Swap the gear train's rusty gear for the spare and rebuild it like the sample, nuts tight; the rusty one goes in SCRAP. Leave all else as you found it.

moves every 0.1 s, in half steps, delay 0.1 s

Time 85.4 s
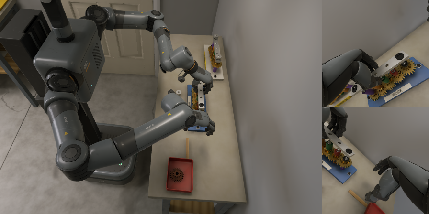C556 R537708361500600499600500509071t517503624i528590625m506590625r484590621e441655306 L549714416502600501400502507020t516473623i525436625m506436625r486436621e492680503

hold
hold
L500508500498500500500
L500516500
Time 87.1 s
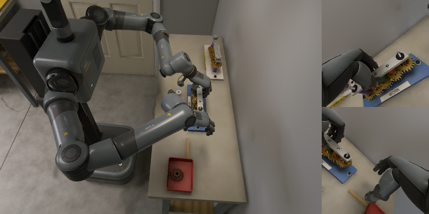C556 R537708361500600500600500509066t517505624i527587625m506588625r484588621e441655306 L548721416502600500400502507021t516473624i525436625m506436625r486436621e491683504

Rt500504500i500495500m500495500r500495500 L500494500t500501500i500499500m500499500r500498500
Rt500504500i500496500m500495500r500495500 L498472500t500501500i500498500m500498500r500498500e504484502
R496500504i500497500m500499500 L496450504498502500500t500502500i500498500m500498500r500497500e505474507
R482500523500498500500t500514499i499492500m500497500 L482438517500506500500t500505500i501494500m500495500r500495500e500472522
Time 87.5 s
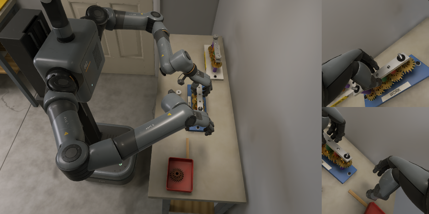C556 R536708361500600500600500509053t517512624i527581625m506582625r484582621e441655306 L548715416502600499400502508025t516475624i525433625m506433625r486433621e492680504

R468498543500494500500t499500500i500499500m500499500r500499500 L467444533500512500500t500509500i501489500m500490500r499490500
R454496564500490500500t500510499i499493499m500494499 L447466552500518502500t500511500i501487500m500487500r499488500
R445500577500488500500t500495500i500503500m500499500 L432494568500522502500
R447518574500490502500t500496500 L427514572502524502500
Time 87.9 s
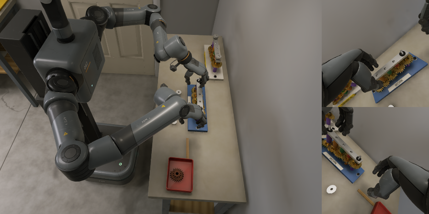C556 R527708374500600500599500515041t517519623i526576624m506579624r484581621e442655306 L538708427501600499402502520048t516486624i526421625m506421625r485421621e486678518

R457542558500492502500 L432532566502524502500r500498500
R468566541500494500500 L452560546500518502500t501500500
R477582530500496500500 L472584526500510502500e459516537
R482588524500496502500 L485596513502506502500
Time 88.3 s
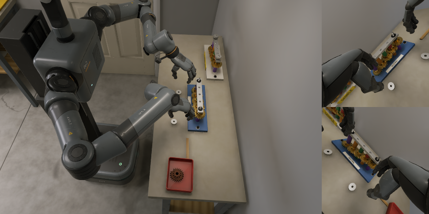C556 R520721385500600499598500520050t517513624i527580625m506580625r484581621e445660308 L526720438501600499406501533051t517487624i527419625m506419625r484420621e474680532

R482586524500496502500 L491594507
R482572521500496500500 L493580505
R486550517 L494558503500502500500
R493528507 L496532504
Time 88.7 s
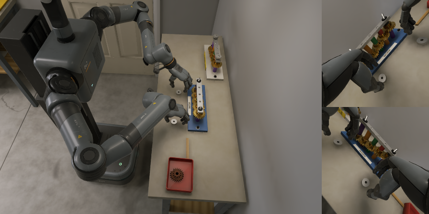C556 R516736389499600499597501522050t517513624i527580625m506580625r484581621e448667309 L525737439500600500406500535051t517487624i527419625m506419625r484420621e470687533

R498508502
hold
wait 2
L500500500
R502506504t500506500i499494500m500494500r501495500 L502508500t500494500i499506500m500506500r501506500
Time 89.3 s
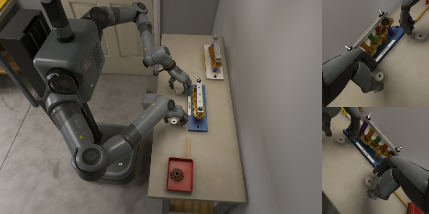C556 R516737389499600499597501522050t517513624i527580625m506580625r484581621e448668310 L525738439500600500406500535051t517487624i527419625m506419625r484420621e470687533

R501520510500498498500t500512500i499489500m500489500r501489500 L502520500t500489500i499512500m500512500r501511500
R501530510t500512500i499488500m500488500r501488500 L502530500t500488500i499512500m500513500r501512500
R499532506500498498500t500511500i499487500m500488500r501488500 L502532500498500498500t500489500i499514500m500513500r501512500
R500524502t500510500i499488500m500488500r501488500 L500524500t500490500i499508500m500512500r501512500
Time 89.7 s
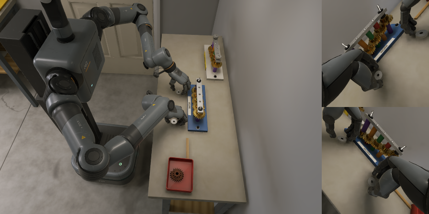C556 R517742391500600499597500523029t517524624i526570625m506569625r485570621e450671311 L525743439500600500406500535029t517477624i526431625m506431625r485430621e469690533

Rt500510500i500496500m500494500r501493500 Lt500490499i499508499m500506499r500506500
Rt501503499i500498499m500500499r500495500 Lt500496499i500504499m500500499r501506500
Rt502511497i500495498m500499498 Lt501489496i499508497m500502497
Rt502517494i499490496m500496497 Lt502483494i499511496m500505497
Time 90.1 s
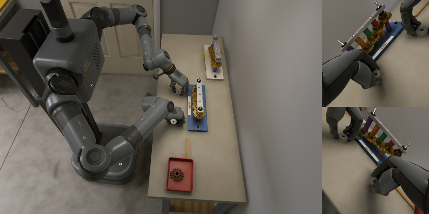C556 R516744391501600499597499524023t517526624i525566625m506566625r486561621e450672311 L525745439501600499406501535023t517474624i525435626m506435625r486440621e468691533

Rm500495498 Lt502482495i499511496
R500502500t502519495i499487497m500492498r500497500 L500502502t503481495i499512496m500507498r500501500
Rt502515496i499489497m500493498
Rt502512497i499490498 Lt503482495
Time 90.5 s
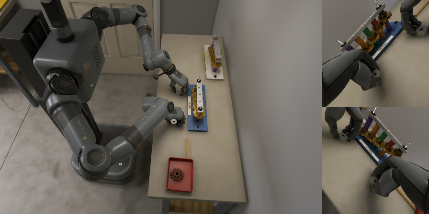C556 R516744391501600499597499524021t516527623i525565625m506566625r486559621e450672311 L525745439501600499406501535021t516473623i525436625m506435624r486442621e468691533

Rt502515496i499490497
Rt502517496i499489497m500493498
R500488500t503519495i499488497 L500488500
R502464500 L502466500
